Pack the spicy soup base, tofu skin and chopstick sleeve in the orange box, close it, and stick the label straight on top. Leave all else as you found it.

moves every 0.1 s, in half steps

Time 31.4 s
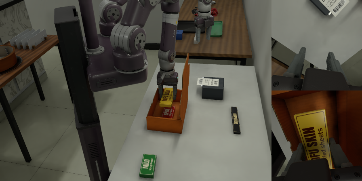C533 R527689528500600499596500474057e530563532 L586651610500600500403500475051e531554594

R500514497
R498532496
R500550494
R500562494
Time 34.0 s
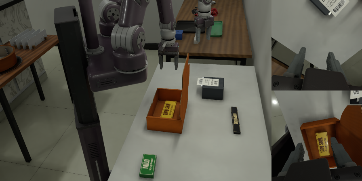C533 R532664556500600500597500475065e517542532 L586651610500600500403500475051e531554594

R547432563
R566442542500500500497
R583454520
R593470492501500498497
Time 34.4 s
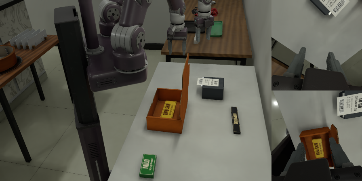C533 R544651568500600500597500475059e521540531 L586651610500600500403500475051e531554594

R595488468
R591504451
R586516441498498499497
R581526435
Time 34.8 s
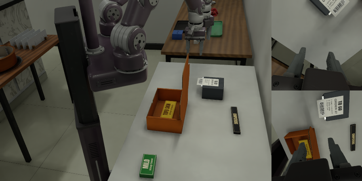C533 R567650560499600500597501476053e532543525 L586651610500600500403500475051e531554594

R576534431
R570542429
R563548428
R556554427500498497500
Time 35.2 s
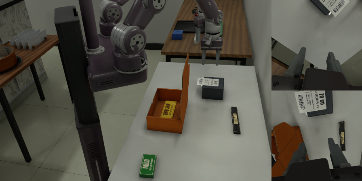C533 R583659545499600500597501476053e544551519 L586651610500600500403500475051e531554594

R553558427500498497497
R549562429
R546566429
R541570430
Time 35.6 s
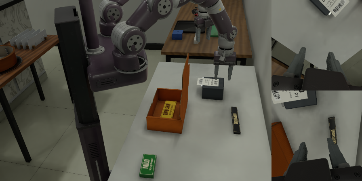C533 R595672530499600500597501477050e554562512 L586651610500600500403500475051e531554594

R537574431
R534578435500498497500
R531580438
R526580444
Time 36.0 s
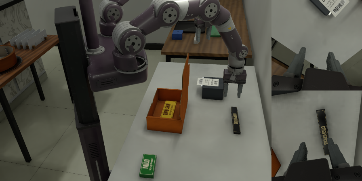C533 R603689516499600500598501478050e562577504 L586651610500600500403500475051e531554594

R520578451
R511564468
R504544483
R498522493
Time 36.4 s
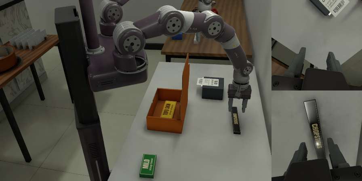C533 R607703509499600500598501478050e565591500 L586651610500600500403500475051e531554594

hold
hold
hold
R498512499500500500497
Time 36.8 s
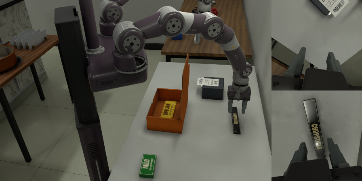C533 R606704509500600500598500478050e565591500 L586651610500600500403500475051e531554594

R500526497
R498536496500500500497
R498540499
R498536499501500498497
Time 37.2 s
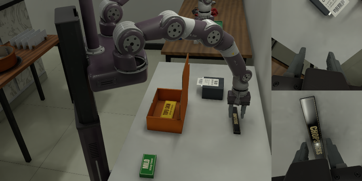C533 R607712508499600500598500478043e565599499 L586651610500600500403500475051e531554594

R497528500
R497514500498500499497
hold
R498498499501500498497
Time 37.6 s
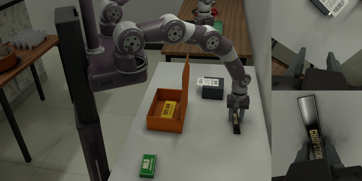C533 R606716509500600499598500478037e564604500 L586651610500600500403500475051e531554594

R498498499
R498498499500500500497
hold
R497498500500500500497
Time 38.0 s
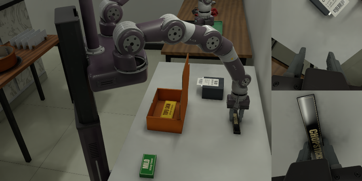C533 R606716508500600500598500478031e564604499 L586651610500600500403500475051e531554594

hold
R497496500500500500497
hold
R498488499
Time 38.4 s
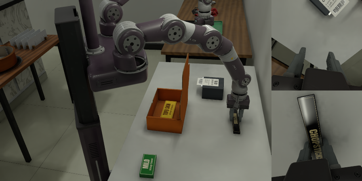C533 R606716509500600500598500478029e564603499 L586651610500600500403500475051e531554594

R497474500
R493450505
R487426515
R479408525
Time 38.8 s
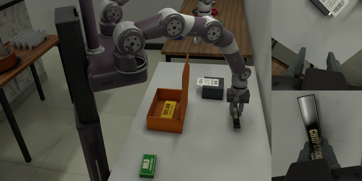C533 R605706510500600500598500478029e564592501 L586651610500600500403500475051e531554594

R472404534
R467404540
R464406540
R461408543
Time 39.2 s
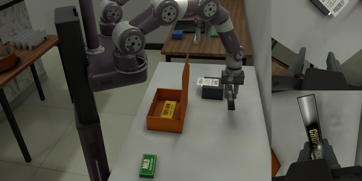C533 R599685518501600500598499478029e559571506 L586651610500600500403500475051e531554594

R460408545502502501500
R457410545
R456412546
R455412548
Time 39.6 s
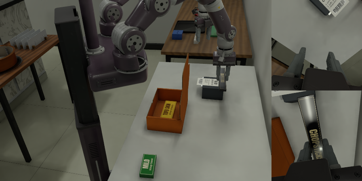C533 R590666528501600500597499477029e550554510 L586651610500600500403500475051e531554594

R452414548
R450418550
R448418550500502503500
R442422551
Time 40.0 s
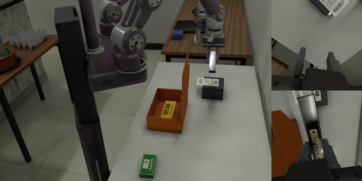C533 R580648539501600500597499476029e538540513 L586651610500600500403500475051e531554594

R439426551
R434430551
R425438552
R415456546
